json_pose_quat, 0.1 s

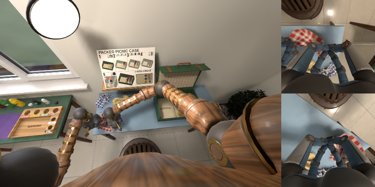R 374 184 85, 0 0 -100, 25 97 0, 0, tips 0 -12 173, 9 -1 172, 0 8 171, -11 0 174. L 372 359 133, 0 0 -100, -69 72 0, 5, tips 0 13 175, 9 3 173, -1 -11 174, -11 -1 174. Base. Camera 104 -5 1006, 53 -7 -84, -13 -99 0
{"right": {"position": [0.374, 0.184, 0.085], "rotation": [0.000, 0.126, 0.992, 0.002], "gripper": 0.000, "thumb": [0.000, -0.012, 0.173], "index": [0.009, -0.001, 0.172], "middle": [0.000, 0.008, 0.171], "ring": [-0.011, 0.000, 0.174]}, "left": {"position": [0.372, 0.359, 0.133], "rotation": [0.001, 0.371, -0.928, 0.000], "gripper": 0.005, "thumb": [0.000, 0.013, 0.175], "index": [0.009, 0.003, 0.173], "middle": [-0.001, -0.011, 0.174], "ring": [-0.011, -0.001, 0.174]}, "base": [0.000, 0.000, 0.000]}

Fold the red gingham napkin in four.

{"right": {"position": [0.374, 0.173, 0.107], "rotation": [0.000, 0.161, 0.987, 0.001], "thumb": [0.000, 0.006, 0.160], "index": [-0.019, 0.000, 0.150], "middle": [0.000, -0.019, 0.149], "ring": [0.019, 0.000, 0.149]}, "left": {"position": [0.374, 0.353, 0.145], "gripper": 0.000, "thumb": [0.000, -0.008, 0.159], "index": [-0.021, 0.000, 0.149], "middle": [0.000, 0.021, 0.149], "ring": [0.021, 0.000, 0.148]}}
